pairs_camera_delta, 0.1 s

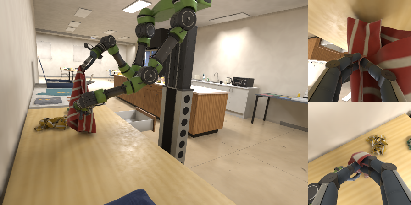R -444 -223 1068, -67 74 8, -13 -22 97, 0, tips 0 -5 143, 12 8 146, -12 7 146. L -445 65 1101, -15 38 91, -99 -5 -14, 0, tips 0 8 147, 12 -6 148, -12 -5 148. Base. Camera 1309, 7 -98 -21

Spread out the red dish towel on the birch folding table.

R: position x=+0 y=+0 z=+0 thumb thumb_x=+0 thumb_y=+7 thumb_z=-4 index index_x=+0 index_y=-8 index_z=-3 middle middle_x=+0 middle_y=-8 middle_z=-4 | L: position x=+0 y=+0 z=+0 grip=+1 thumb thumb_x=+0 thumb_y=-28 thumb_z=-17 index index_x=+0 index_y=+21 index_z=-12 middle middle_x=+0 middle_y=+22 middle_z=-13 | base forward=+0 left=+0 turn_left=+0.0
